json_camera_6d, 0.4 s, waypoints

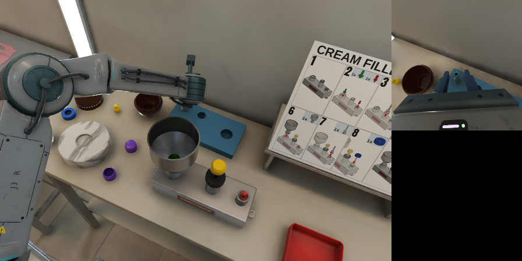R -35 -128 903, -11 -10 99, 99 -3 11, 37. Camera 765, 6 -59 -81
{"arm": {"position": [-0.035, -0.128, 0.903], "rotation": [-0.018, -0.995, -0.102, 0.994, -0.029, 0.106], "gripper": 0.037}}

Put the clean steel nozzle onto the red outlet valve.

{"arm": {"position": [-0.036, -0.128, 0.911], "rotation": [-0.019, -0.994, -0.104, 0.994, -0.029, 0.104], "gripper": 0.037}}
